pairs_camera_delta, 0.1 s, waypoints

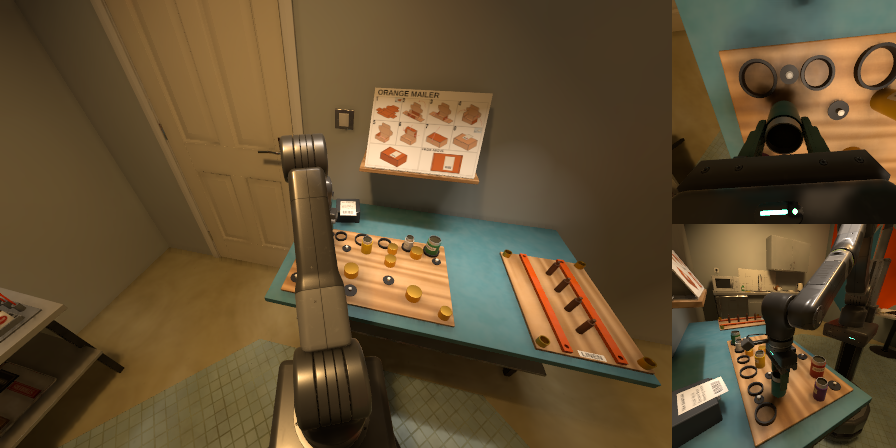R -51 34 1048, 0 77 64, 97 15 -18, 48. Base. Camera 1540, 0 -76 -65

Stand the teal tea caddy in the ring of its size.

position x=-21 y=-41 z=+52 rotation rx=+0.4 ry=-0.2 rz=+0.2 grip=-10 | base forward=+0 left=+0 turn_left=+0.0
